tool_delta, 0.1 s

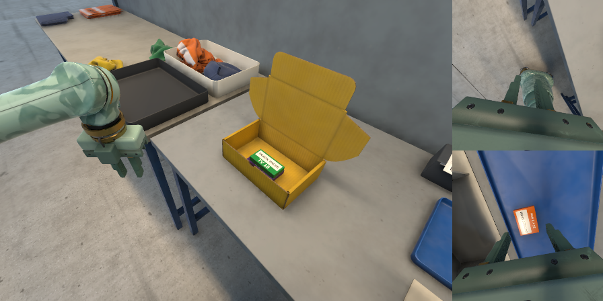R 626 429 2, -2 100 2, 76 0 65, 73. L -221 377 299, 0 100 0, 100 0 0, 28. Base. Head 0 46. Camera 516, 0 72 70, 100 0 0

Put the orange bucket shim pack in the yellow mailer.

R495500499500498501500 L501500500 B500500500
